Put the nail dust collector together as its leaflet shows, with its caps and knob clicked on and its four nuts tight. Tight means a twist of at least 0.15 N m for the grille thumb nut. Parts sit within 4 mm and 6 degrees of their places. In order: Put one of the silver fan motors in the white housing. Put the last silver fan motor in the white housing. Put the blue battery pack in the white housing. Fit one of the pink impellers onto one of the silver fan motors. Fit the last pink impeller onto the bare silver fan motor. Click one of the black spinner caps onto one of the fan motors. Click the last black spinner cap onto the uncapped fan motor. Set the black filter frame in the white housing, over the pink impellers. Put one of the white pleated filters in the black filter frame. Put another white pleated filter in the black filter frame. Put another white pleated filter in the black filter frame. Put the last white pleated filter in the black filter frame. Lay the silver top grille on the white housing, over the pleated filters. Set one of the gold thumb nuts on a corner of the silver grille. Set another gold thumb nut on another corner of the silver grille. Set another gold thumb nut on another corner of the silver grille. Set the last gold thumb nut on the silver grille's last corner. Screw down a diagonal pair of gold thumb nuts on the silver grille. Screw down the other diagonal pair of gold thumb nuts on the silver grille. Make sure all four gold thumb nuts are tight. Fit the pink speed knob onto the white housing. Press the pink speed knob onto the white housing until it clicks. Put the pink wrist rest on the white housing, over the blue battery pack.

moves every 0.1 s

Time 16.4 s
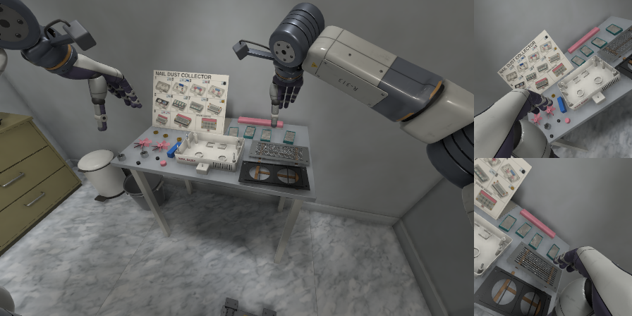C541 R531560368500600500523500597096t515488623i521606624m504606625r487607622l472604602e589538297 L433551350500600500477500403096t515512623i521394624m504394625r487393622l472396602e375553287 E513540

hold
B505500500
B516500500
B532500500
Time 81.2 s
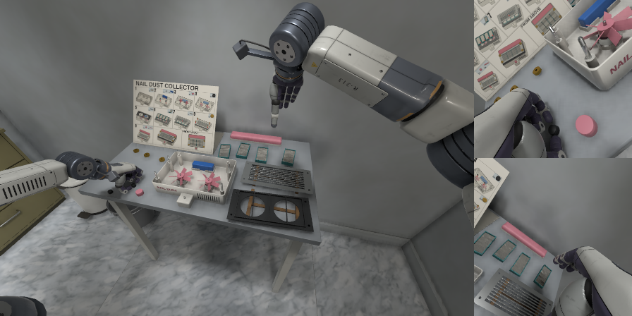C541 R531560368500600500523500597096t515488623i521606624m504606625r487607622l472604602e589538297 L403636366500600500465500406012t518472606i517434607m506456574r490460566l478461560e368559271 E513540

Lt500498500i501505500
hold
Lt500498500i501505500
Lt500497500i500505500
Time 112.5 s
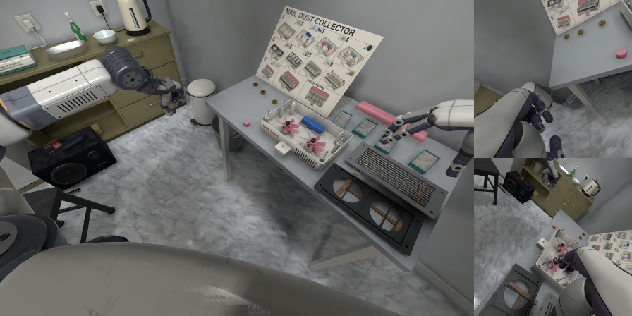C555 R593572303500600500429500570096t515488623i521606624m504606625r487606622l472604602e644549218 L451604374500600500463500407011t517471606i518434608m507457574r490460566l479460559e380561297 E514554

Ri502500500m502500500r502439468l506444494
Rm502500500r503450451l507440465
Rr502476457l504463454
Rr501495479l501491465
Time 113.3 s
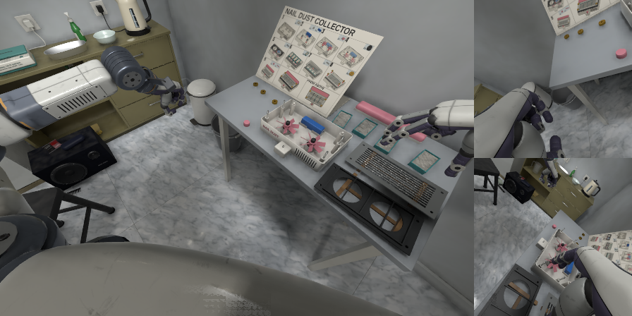C555 R593572303499600501429499570095t515492624i524602625m506602625r490540567l479539560e644549217 L451604374500600500463500407011t517471606i518434608m507457574r490460566l479460559e380561296 E514554

R501510498506501506500t500506500i500495500m500495500
R501522498504500504500t500501500i500499500m500499500
R500531500t500501500i500497500m500499500
R500535501
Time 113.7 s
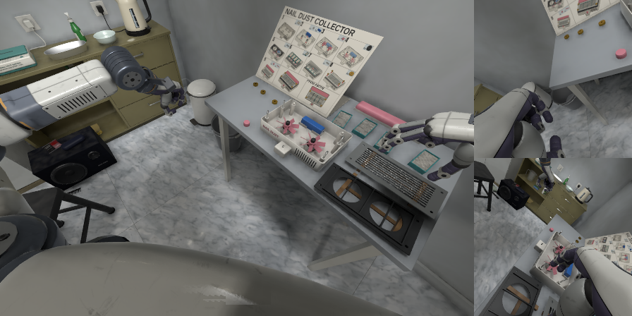C555 R593579303493600507429491570083t515498624i524596625m506596625r490540566l479539560e643550210 L451604374500600500463500407011t517471606i518434608m507457574r490460566l479460559e380561297 E514554

R500534501
R500535500
R500534499
R500535499
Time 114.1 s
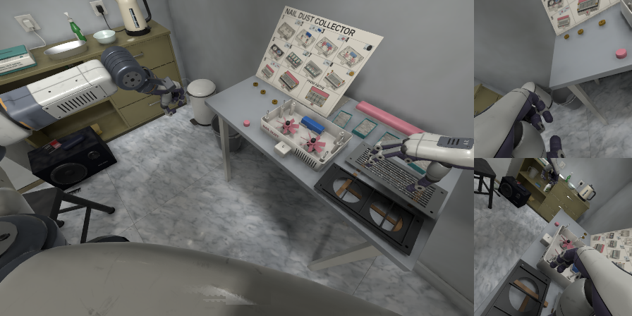C555 R593591303493600506429491570080t515499624i524594625m506595625r490540566l479539560e643551209 L451604374500600500463500407011t517471606i518434608m507457574r490460566l479460559e380561297 E514554

R500535500
R500535500
R500534500
R500534500
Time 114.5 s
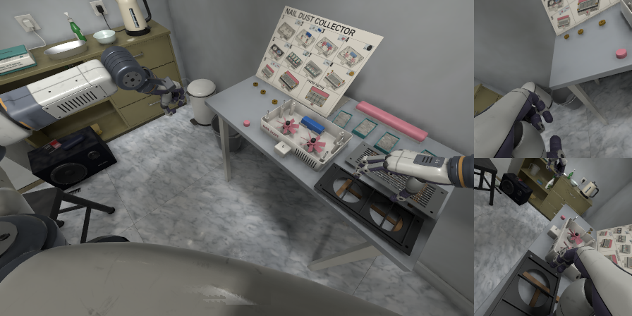C555 R593605303493600506429491570080t515499624i524594625m506595625r490540566l479539560e643552209 L451604374500600500463500407011t517471606i518434608m507457574r490460566l479460559e380561297 E514554

R500530500
R500524500
R500514500
R500506500
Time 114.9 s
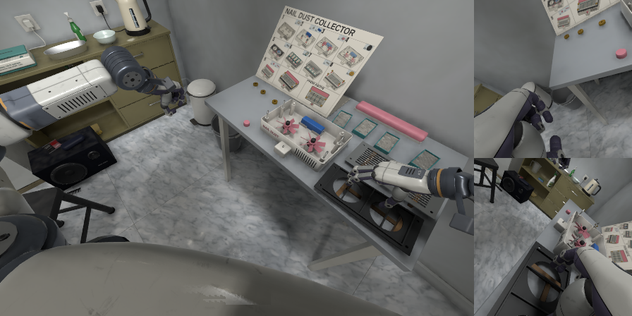C555 R593616303493600506429491570080t515499624i524594625m506595625r490540566l479539560e643554210 L451604374500600500463500407011t517471606i518434608m507457574r490460566l479460559e380561297 E514554

hold
hold
R500508500
R501517501
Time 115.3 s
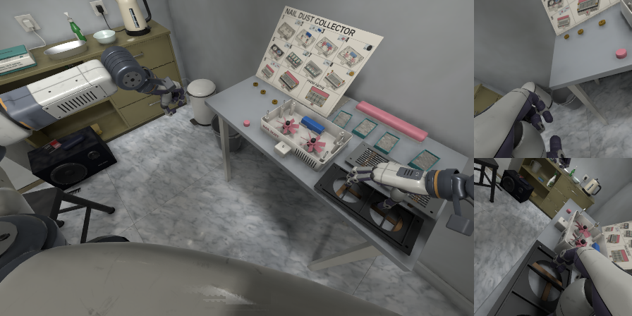C555 R593618303493600507429491570080t515499624i524594625m506595625r490540566l479539560e643554210 L451604374500600500463500407011t517471606i518434608m507457574r490460566l479460559e380561297 E514554

R501521501
R500519500
R500511500
hold
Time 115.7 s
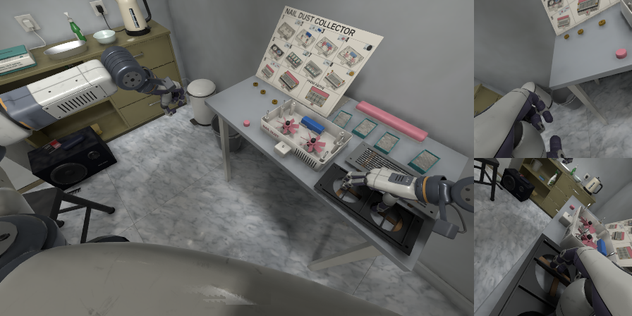C555 R593624303493600507429490570080t515499624i524594625m506595625r490540566l479539560e643556212 L451604374500600500463500407011t517471606i518434608m507457574r490460566l479460559e380561297 E514554

hold
Rt500507500i500494500m500494500
Rt500513500i500488500m500488500
Rt500513500i500488500m500488500
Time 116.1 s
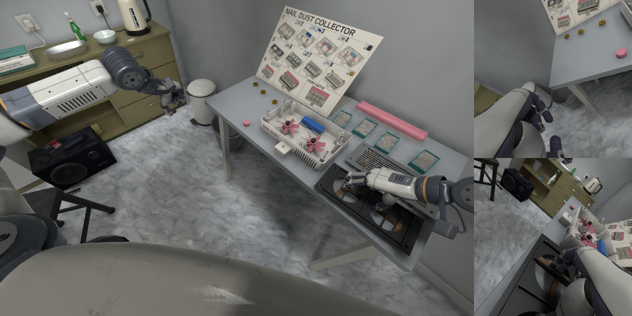C555 R593624303493600507429490570068t515506624i524588625m506589625r490540566l479539560e643556212 L451604374500600500463500407011t517471606i518434608m507457574r490460566l479460559e380561297 E514554

Rt499500500i500501500m500488500
Rt500507500i499497500m500498500
Rt501522499i499490500m500493500r500500497l500501498
Rt502535495i499483499m500487498l500500497
Rt503537494i499481499m500484498r500500497l501500497
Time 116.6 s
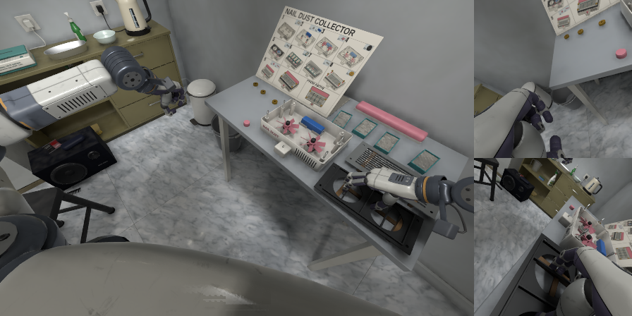C555 R593624303493600507429490570066t515507624i524588625m506588625r490540565l479539558e643556212 L451604374500600500463500407011t517471606i518434608m507457574r490460566l479460559e380561297 E514554

Rt503536493i498480498m500482497r500500497l501501498
Rr500500497l501501498
Rr500500497l500500498
Rr500500497l500500498
hold
Rm499482497r500501497l500501498
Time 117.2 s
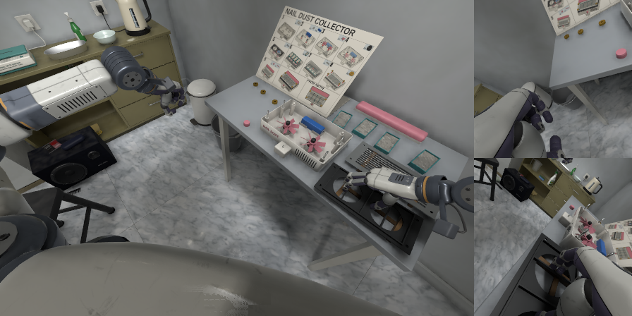C555 R593624303493600507429490570065t515508624i524588625m506588625r490540559l479540553e643556212 L451604374500600500463500407011t517471606i518434608m507457574r490460566l479460559e380561297 E514554

R500497499
R500487499
R500472500t503536493r500501499l500501499
R500458501
